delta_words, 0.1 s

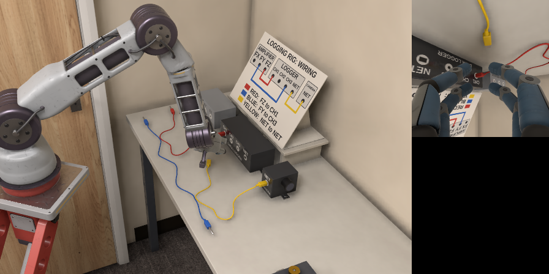R 22 1004 1381, 17 68 71, -98 1 22, 25, tips 19 -21 146, 18 21 147, -18 21 146, -18 -21 147. Base. Camera 1098, 0 57 82, 100 0 0

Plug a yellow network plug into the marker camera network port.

R left 9 down 25 away 9 tipnear 3 ccw 6 tipleft 1 close 1t500500500i500500500m500500500r500500500 B500500500
